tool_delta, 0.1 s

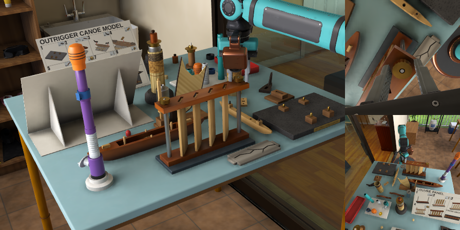R 168 503 1270, 0 100 0, 97 0 -25, 39. Camera 724, -3 44 90, 100 7 0

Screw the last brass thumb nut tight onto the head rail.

R500500500500500443500
